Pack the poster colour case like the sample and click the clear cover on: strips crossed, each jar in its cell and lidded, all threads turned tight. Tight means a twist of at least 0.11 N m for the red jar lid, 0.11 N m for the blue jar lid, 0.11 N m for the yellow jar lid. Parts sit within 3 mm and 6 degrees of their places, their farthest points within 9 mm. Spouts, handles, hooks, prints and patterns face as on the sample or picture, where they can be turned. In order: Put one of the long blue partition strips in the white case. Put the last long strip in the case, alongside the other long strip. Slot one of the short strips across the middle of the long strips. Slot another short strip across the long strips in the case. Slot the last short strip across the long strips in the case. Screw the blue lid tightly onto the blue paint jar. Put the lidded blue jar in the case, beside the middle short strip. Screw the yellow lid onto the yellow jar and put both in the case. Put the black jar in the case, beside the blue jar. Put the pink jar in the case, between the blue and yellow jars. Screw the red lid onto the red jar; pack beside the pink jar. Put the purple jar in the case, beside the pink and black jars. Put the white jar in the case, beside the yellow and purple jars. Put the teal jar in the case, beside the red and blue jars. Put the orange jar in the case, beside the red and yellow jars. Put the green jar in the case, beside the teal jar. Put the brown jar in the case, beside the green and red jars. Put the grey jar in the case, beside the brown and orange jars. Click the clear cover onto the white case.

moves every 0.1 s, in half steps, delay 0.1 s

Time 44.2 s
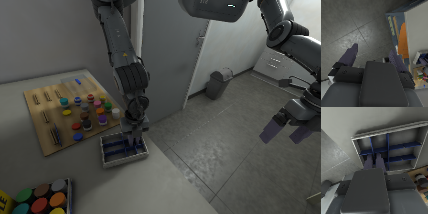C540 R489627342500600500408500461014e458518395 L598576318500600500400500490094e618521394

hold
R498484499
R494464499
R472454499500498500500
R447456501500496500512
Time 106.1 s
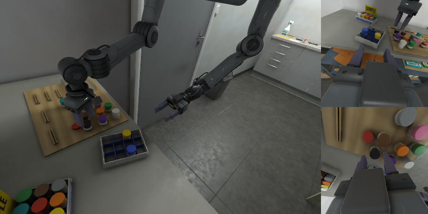C540 R438617356500600501530499595048e489546429 L515613371427521435434500575060e614543434

R501520503e498502504
R502520501499500502460
R499516502499500502460
R500508500498500499460
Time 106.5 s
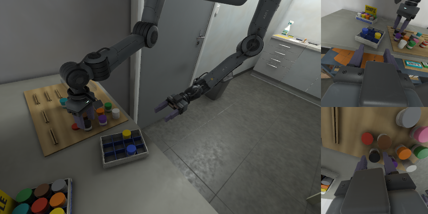C540 R438621357499600500530500595048e489546429 L515613371427521435434500575060e614544434

hold
R500500500500500500463
hold
hold
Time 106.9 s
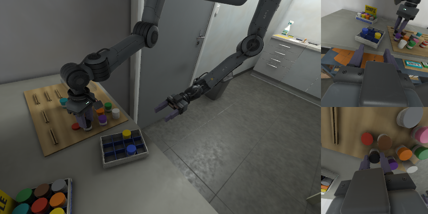C540 R438622357500600500530500595032e489546429 L515613371427521435434500575060e614544434

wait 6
R500482500
R501464498
R509450495500496500500
R524446491500492500500
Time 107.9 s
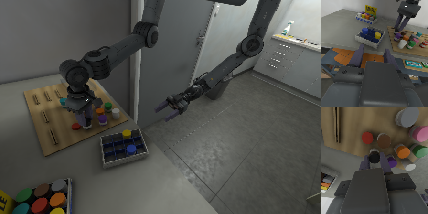C540 R438618357500600500530500595032e489546430 L515613371427521435434500575060e614544434

R552456481501482498500
R581470469501472498500
R596486463500468500500
R601496463500466500500
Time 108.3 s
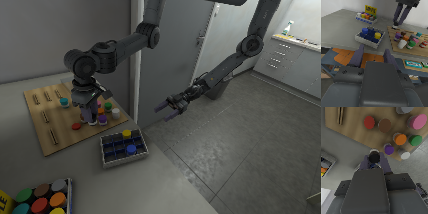C540 R449608352500600500517500599032e492548432 L515613371427521435434500575060e614544434

R601500463500466500500
R601498458500466500500
R601500458500466500500
R600500460500466500500
